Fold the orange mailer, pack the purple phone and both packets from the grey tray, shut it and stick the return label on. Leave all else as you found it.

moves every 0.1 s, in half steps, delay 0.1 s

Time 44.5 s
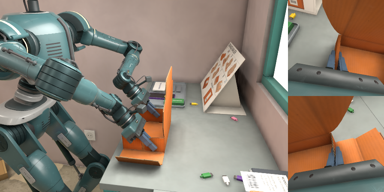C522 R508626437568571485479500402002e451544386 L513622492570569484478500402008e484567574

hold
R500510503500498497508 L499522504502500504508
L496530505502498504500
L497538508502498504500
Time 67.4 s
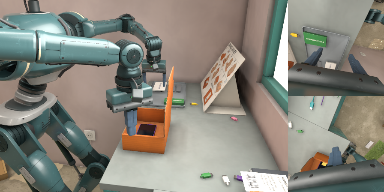C522 R489587398500600500412500452000e422520367 L512605547504598520402500519084e474535600

L521512618500498500500
L520512620
L520512620
L521512618e456502525
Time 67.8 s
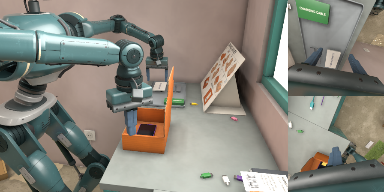C522 R489587398500600500412500452000e422520367 L517608573504598520402500518084e460537612

L519510612502498501500e468498519
L511506568
hold
L501498498501500498500
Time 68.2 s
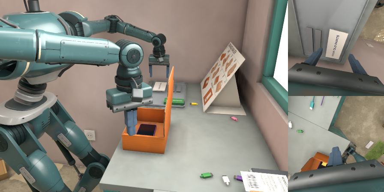C522 R489587398500600500412500452000e422519367 L520610596503598520402499517084e453537616

hold
L500506500
L503538500
L504568501500502500500
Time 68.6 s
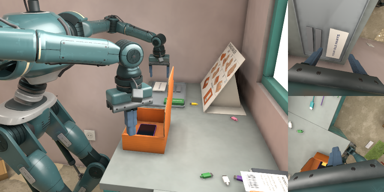C522 R489587398500600500412500452000e422519367 L521610596504598521402500517084e453538616

L503570502
L502554501
L501534498
L500520500
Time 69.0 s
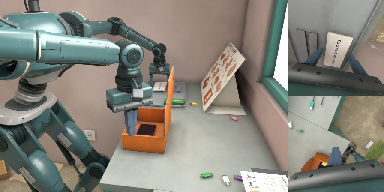C522 R489587398500600500412500452000e422519367 L521624596504598520402500518084e456540614

hold
L500502500
L500500500500500500494
L500502500
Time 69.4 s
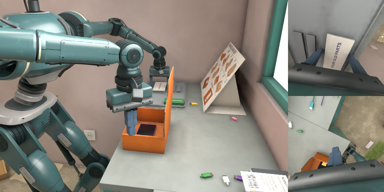C522 R489587398500600500412500452000e422519367 L521627596504598520402500518084e457541613

L500502500500500500494
L500502500500500500494
L500500500500500500494
L500500500500500500494
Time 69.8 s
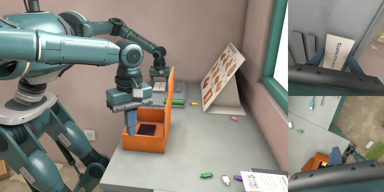C522 R489587398500600500412500452000e422519367 L521627596504598520402500518072e457541613

hold
L500500500500500500494
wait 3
L498500499500500500504
hold
L500500500
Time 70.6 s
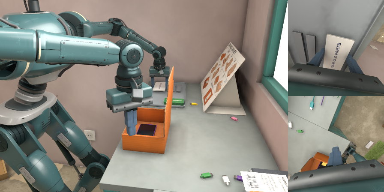C522 R489587398500600500412500452000e422519367 L521627596504598520402500518068e457541613

hold
L500490500
L500446500
L499404492
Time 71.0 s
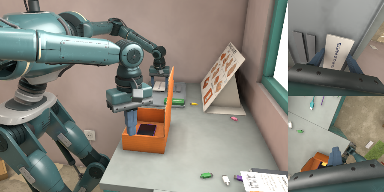C522 R489587398500600500412500452000e422519367 L521625596504598521402500518068e457541613

L492408457
Re502500501 L485438419e513482492
L480466393
L479482382
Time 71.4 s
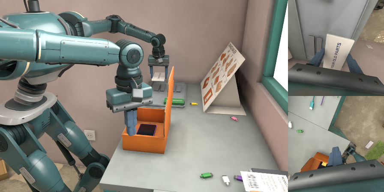C522 R489587398500600500412500452000e422519367 L519608584504598521402501518068e455537615

L475492379
L477492378500502500500
L477492378e563486445
Re502498501 L478492379e568486436
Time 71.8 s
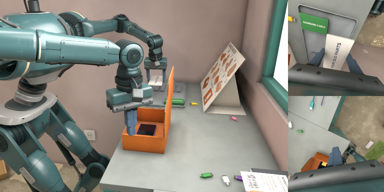C522 R489587398500600500412500452000e422519367 L513606557504598521402500519068e467536607

L479488377e567492427
L478492376e564496421
L479496377e560498410
L481498378e553498405
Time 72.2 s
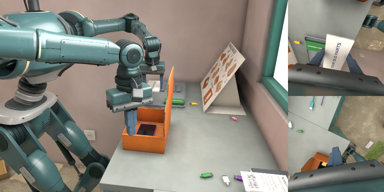C522 R489587398500600500412500452000e422518367 L508604529504598521402500519068e481534591

L482500377e548502396
L482500377e540504390
L481502378e530508390
L481502378498502499500e521510386
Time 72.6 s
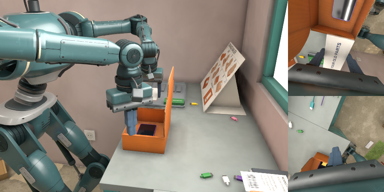C522 R489587398500600500412500452000e422519367 L504604502504598521402500519068e492534567

L481500378e511508386
L484502378e501508386
L484512381e492516384
L485528394e483524395
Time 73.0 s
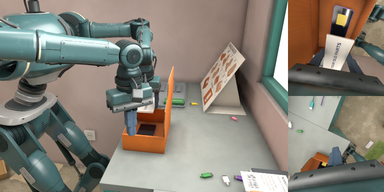C522 R489587398500600500412500452000e422519367 L500605475504598521402500519068e495536541

L490570433e483542425
L498602476e488556469
L504586498498500499500
L503554502
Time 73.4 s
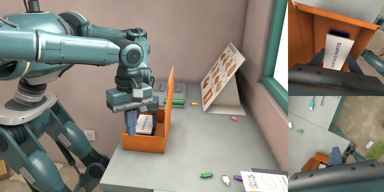C522 R489587398500600500412500452000e422519367 L497621463504598521402500519068e491545524

L502530501
L500520503
L500512503
L502504501500500500514
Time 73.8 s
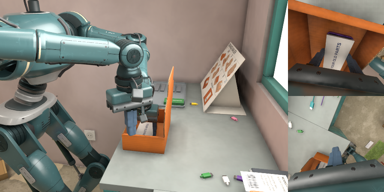C522 R489587398500600500412500452000e422519367 L497627463504598520402500519068e490550524

L502500501
hold
hold
L500498500
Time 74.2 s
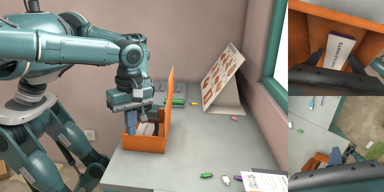C522 R489587398500600500412500452000e422519367 L498627463504598520402500519082e491550524

hold
hold
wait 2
L500444500
L501394506500498500500e512440514
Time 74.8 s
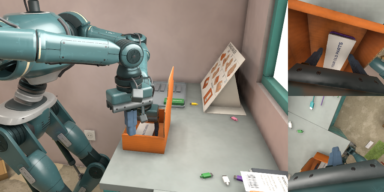C522 R489587398500600500412500452000e422519367 L498627463504598520402500519082e491550524

L502400527498484499500e514440541
L506436549497468498497e516462559
L509468564495458496500
L509490569495456496500
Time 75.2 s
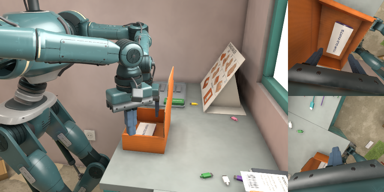C522 R489587398500600500412500452000e422519367 L499608469503598519400502507079e494538532

L510496570494456498500
L510498570494456498497
L510498570495456496500
L510498570495456496500e491492578
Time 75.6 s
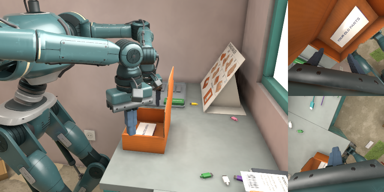C522 R489587398500600500412500452000e422519367 L501606484500599515404504473076e495538550

L510498570495456496500
L510498570495456496497
L510500570495456496500
L510498570495456496500
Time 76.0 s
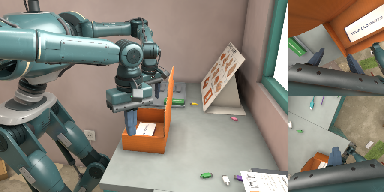C522 R489587398500600500412500452000e422519367 L503605500498599511419505442073e492537567

L511498568494456498500
L511498568494456498497
L510498570495456496500e461494566
L512498571495456496500
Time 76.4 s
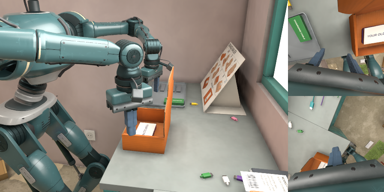C522 R489587398500600500412500452000e422519367 L506605515498600505443503418070e486538584

L517498570495456496500
L527500570495458496500
L561508565497470498500
L595518561498482499500
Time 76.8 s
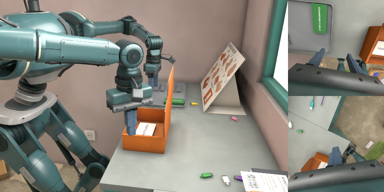C522 R489587398500600500412500452000e422519367 L510605531499600501474501404070e477538597

L611522553
L608520546500498500500e527502468
L565512526e517502478
L522504507e506500492
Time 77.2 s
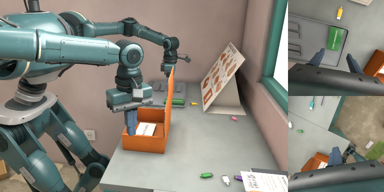C522 R489587398500600500412500452000e422519367 L532609543499600500482500402070e479539594

Le502500497
hold
hold
L502540497
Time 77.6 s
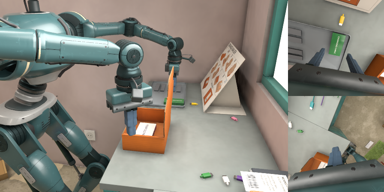C522 R489587398500600500412500452000e422519367 L535610544500600500482500402070e480539593

L504578495
L501578498
L500556500
L500534500
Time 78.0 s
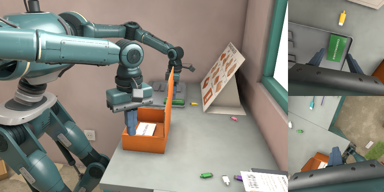C522 R489587398500600500412500452000e422519367 L536622543499600500482500402070e481545590

L500520500500500500494
L500510500
L500504500501500498494
L500500500501500498494
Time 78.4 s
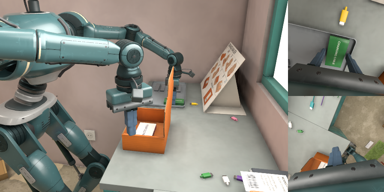C522 R489587398500600500412500452000e422519367 L535627543499600500482500402064e482547589

hold
L500500500500500500494
hold
L500500500499500502494
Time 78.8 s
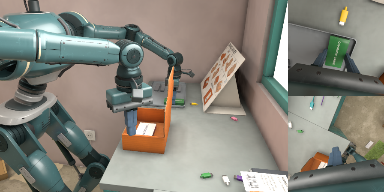C522 R489587398500600500412500452000e422519367 L535627543500600501482501402055e482547590

hold
L500500500500500500494
hold
hold
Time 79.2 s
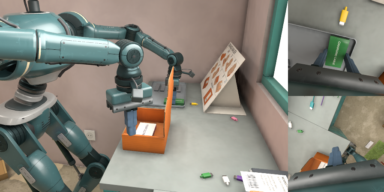C522 R489587398500600500412500452000e422519367 L535627543500600500482500402053e482547589

L500448500e494472511
L492400497e489454522
L461400486e484456528
L428432473
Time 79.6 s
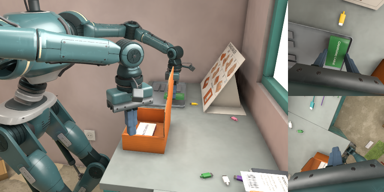C522 R489587398500600500412500452000e422519367 L535616543500600500482500402053e481542592

L406456465500502500500
L396474455
L411486431
L438494406
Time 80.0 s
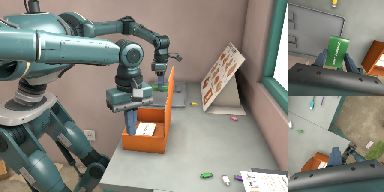C522 R489587398500600500412500452000e422519367 L516605535501600500481500402053e476538598

L461498388e553498429
L475500379e558496409
L481502378e555500396
L481502378e545504396
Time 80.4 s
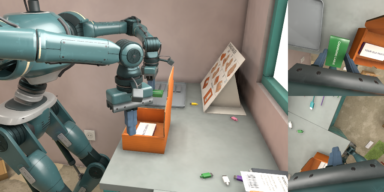C522 R489587398500600500412500452000e422519367 L506604512500600500481500402053e486537584

L483500380e537502393
L483500380
L481502378
L482512387
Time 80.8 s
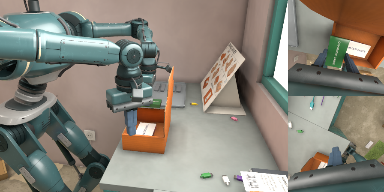C522 R489587398500600500412500452000e422519367 L502605485500600500481500402053e494538560

L488550419
L495586456
L499578484e496536479
L502550497
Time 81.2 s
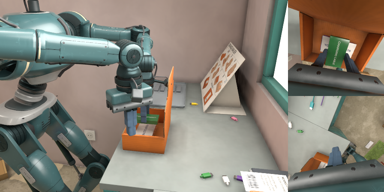C522 R489587398500600500412500452000e422519367 L498615467499600500481500402053e494545541

L502530501
L500520503
L502510501501500498500
L502504501501500498514
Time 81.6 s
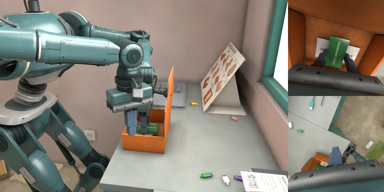C522 R489587398500600500412500452000e422519367 L498623467500600500481500402053e494549540

L502502501
hold
L500496500
hold
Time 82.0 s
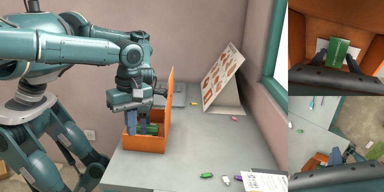C522 R489587398500600500412500452000e422519367 L498624467500600500481500402067e494549540

hold
hold
R506486509 L502454501
R513470520500500500510 L502412504500504500497
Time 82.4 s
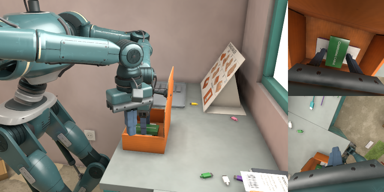C522 R489587398500600500412500452000e422519367 L498622467500600500481500402067e494549540

R515464524498500499506 L502412514503516502500
R515466524500500497507 L501434526506528505500
R516466522 L503456532508534506500e502468517
R516466522500500500508 L504470535508536506497
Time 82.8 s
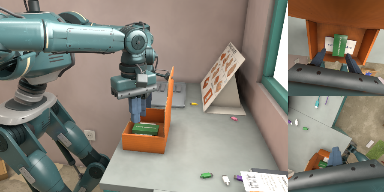C522 R493580403501600500412501452000e425516369 L499605471499600503467502406064e495540543

R515466524498500499500 L505476534508536506500
R513468522500500497503 L505478534508536506500
R514466521 L505478534508536506500
R514466521 L505478534508534506496
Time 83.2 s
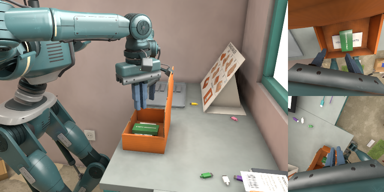C522 R496572408503600499412502452007e428513372 L500599478496600509441505419061e495536547

R515468524 L503480532508534506500
R516466522500500497503 L505478534509536504500
R516466522 L505478534509536504500
R513468522 L505478534508534506496
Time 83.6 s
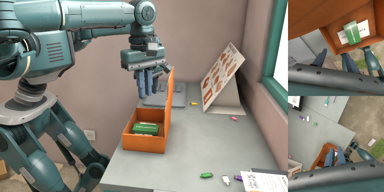C522 R499564413504600499412503452010e432509376 L502594486496599516421507439057e495533551

R515468526e513478522 L506478535508534506500e497480518
R517470528500500497500 L505478534508536506500
R517478530 L505478534508536506500
R518486533500500500503 L506478535509536504496
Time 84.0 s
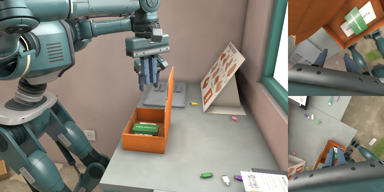C522 R503558419505600499412504452010e435505381 L503590493497597523407506463053e494530555

R518492536500500500500 L508478533508536503500
R518496539 L506478532506534505500
R518498539 L506476532508534506500e492468517
R518500539 L508478533508536506496e490458517
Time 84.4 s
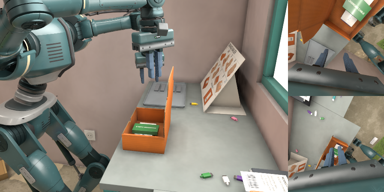C522 R507556427505600499412504452013e440504386 L504585501501596528401505489049e493527559

R518502539 L512480531501536506500
R518502539 L520480527492532507497
R518500539 L530486517481524508500
R518500539 L535492506471514508500
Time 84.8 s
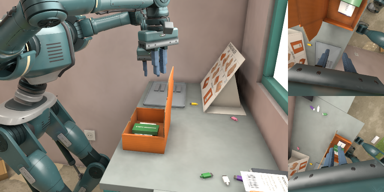C522 R511556435505600499412504452013e446503393 L508580507504597525401500515042e491522566

R517500540 L537498498467506508500
R517500540 L535500494464502508497
R517500538 L536500492464500508500
R517500538 L537498490464498508500
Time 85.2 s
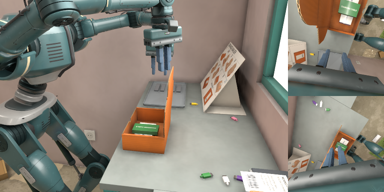C522 R515556444505600499412504452013e451504400 L516579506498600500402498520039e489526576

R518500539e517496538 L536498489464498508500
R518500539 L536500492464500508496
R518502539 L536506489464500508500
R517506538 L533516482465500506500
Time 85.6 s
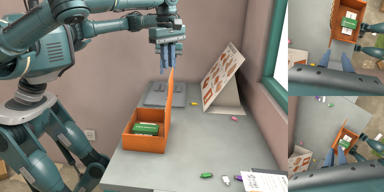C522 R519556452505600499412504452013e455503408 L524579504492596473402497520035e487532581

R512518527 L519546472476498505500e501534498
R508528516 L503570462488498503500e504530491
R504520505 L498552473494500501500
R502506501
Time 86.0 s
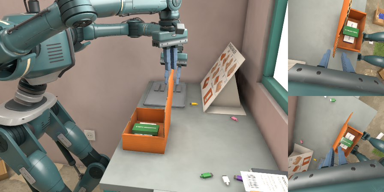C522 R522561458505600499412504452013e458506414 L527590498488590458402496519035e487539581

L500500500
hold
R500504500
R500516500500498500500
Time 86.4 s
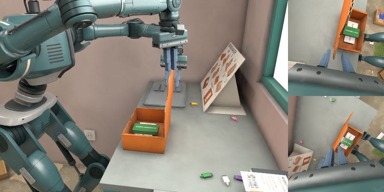C522 R522561458505600499412504452013e458507414 L527591498489590458402497519035e487540581

R497528500
R492522501
R485512504 L500500500500500500496
R478516503e494492485 L500500500
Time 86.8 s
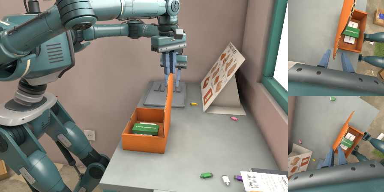C522 R520564458506600499413505451013e458508413 L527591498489590458402497520034e487540581

R472520504 L500500500500500500496
R468528506
R465536506 L503502500500500500496
R466548505
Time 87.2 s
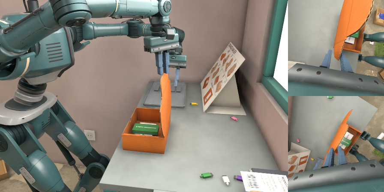C522 R514564459507600499413506451013e456505409 L526590498489590458402497520024e487540581

R472560504 L504502498499500502496
R480568503
R486556502500500503496 L503502500502500501496
R489546502
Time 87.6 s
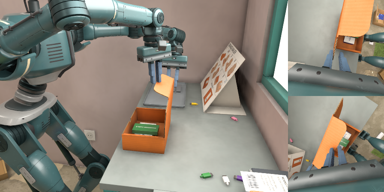C522 R508574460505600499413504451013e455507406 L527591497489590457402497519016e487540581

R496544499 L500500500500500500496
R503540500500500500497 L500500500
R507536498 L500500500500500500497
R508530496 L500500500
